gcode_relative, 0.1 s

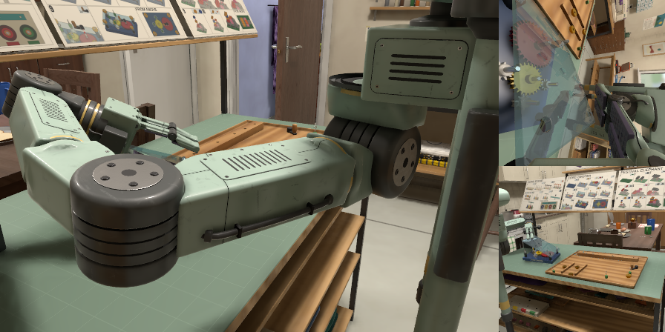R 538 42 153, -66 -61 -45, -43 -19 88, 45. Base. Camera 127 558 384, 44 -82 -36, -88 -47 0

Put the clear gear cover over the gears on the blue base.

G91 G1 X3.8 Y-15.9 Z-10.8 A1.3 B-2.7 C-2.7 S44.2
